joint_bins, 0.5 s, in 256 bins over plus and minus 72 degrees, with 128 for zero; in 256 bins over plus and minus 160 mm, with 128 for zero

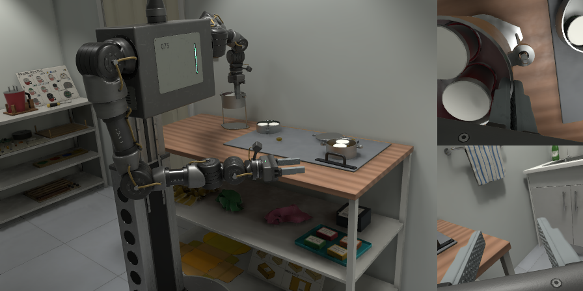R joints -1 -5 -46 92 9 -4 -5, 475 137 932, 80 61 0, 61 -80 0, 64. L joints 76 135 -117 65 -59 23 -97, -185 775 979, 0 0 -100, 84 -54 0, 3. Torso joints 827. Base. Camera 1043 -1014 1438, -58 75 -32, 80 59 -7

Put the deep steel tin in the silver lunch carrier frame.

128 128 128 127 128 129 128 148 148 123 111 116 133 123 123 0 130 128 128 128
